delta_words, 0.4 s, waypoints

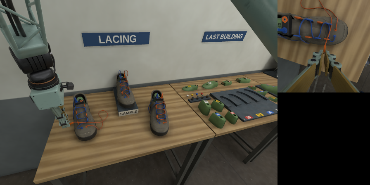R -343 481 423, -4 99 10, 41 10 -91, 5. Camera 585, 2 56 83, 100 -3 0

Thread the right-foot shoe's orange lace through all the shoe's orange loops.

R left 29 up 83 near 2 ccw 9 close 5
